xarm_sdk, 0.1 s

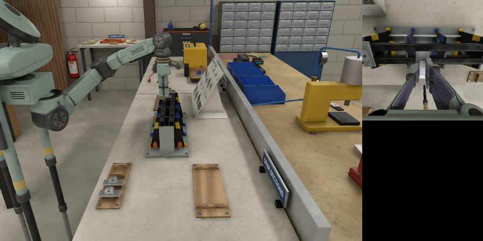R 709 177 216, -1 -1 -100, 0 -100 1, 11. Base. Camera 784 -1103 643, 1 91 -41, 100 -1 -1
arm.set_servo_cartesian([709.4, 177.2, 216.1, 179.7, 0.3, 0.1])
arm.set_gripper_position(77)
base.move(0.0, 0.0, 0.0)

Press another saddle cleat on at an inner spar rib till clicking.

arm.set_servo_cartesian([724.0, 211.3, 214.1, 180.1, 0.0, 0.2])
arm.set_gripper_position(2)
base.move(0.1, -0.3, 0.0)
